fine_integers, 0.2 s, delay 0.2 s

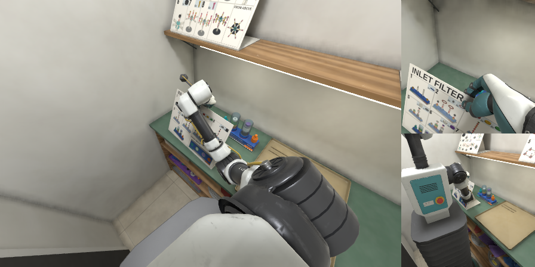R 502 -399 265, 38 9 -92, 22 -98 0, 0, tips 16 40 124, 24 56 126, 7 51 125, -10 43 56, -22 42 51. Base. Head -38 50. Camera 52 -52 720, 50 -39 -77, -62 -79 0
50150,-39918,26481,-30140,-3338,-6118,0,1619,4010,12398,2395,5589,12598,673,5117,12538,-1023,4271,5563,-2189,4190,5070,0,0,0,-6641,8724

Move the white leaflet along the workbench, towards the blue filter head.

50573,-41726,25554,-30160,-3352,-6106,0,1606,5598,11796,2242,4808,12331,590,4292,12146,-1058,4220,5616,-2147,4188,5072,6,3,3,-6641,8724
